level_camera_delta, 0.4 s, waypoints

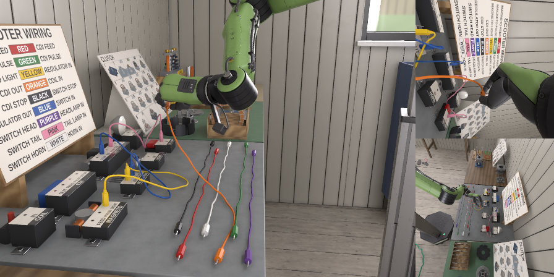R -96 187 938, -30 47 83, -91 -40 -10, 1, tips 14 36 123, 16 59 124, 7 44 65, -10 42 57. Base. Camera 358, 0 28 96, 100 0 0

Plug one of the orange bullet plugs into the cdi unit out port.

R466475472488502510499t500504499i501497499m500500500r500500500 B500500500
